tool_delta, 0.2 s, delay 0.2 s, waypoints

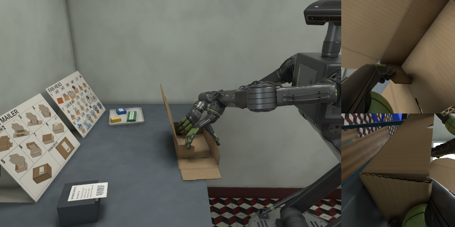R 50 581 1235, -73 69 0, 1 1 -100, 5, tips 15 31 124, 20 50 124, 4 52 124, -12 52 122, -27 52 109. L 131 548 1021, 8 90 -43, 99 -2 14, 96, tips 15 20 118, 22 -114 120, 2 -114 121, -13 -113 118, -28 -110 98. Base. Camera 605, -1 36 93, 100 2 0

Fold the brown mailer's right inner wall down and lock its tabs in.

R504499505497494499495t502519494i500494498m501498499r500498499l500500500 L503498506497498503500t500491503i499509503m502504501r500506503l500505504 B500500500
